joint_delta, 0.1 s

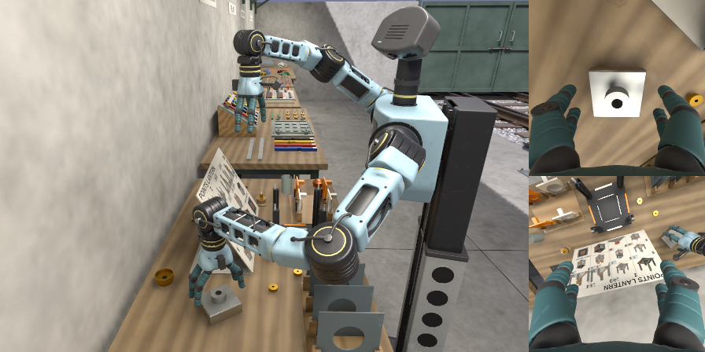R joints 127 -8 -104 50 -50 100 147, 471 64 423, 0 0 -100, 0 100 0, 112, tips 19 -66 131, 19 66 131, -19 66 131, -19 -66 131. L joints 32 57 -38 93 62 -91 71, 470 365 58, 0 0 -100, -66 -75 0, 108, tips 19 63 131, 19 -62 131, -19 -62 131, -19 62 131. Torso joints 734. Base. Camera 145 1013 676, 27 -88 -39, -96 -29 0

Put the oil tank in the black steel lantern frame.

R500500500499500500500500 L480486490473483540488490t500495501i500508502m500507502r500492502 B500500500
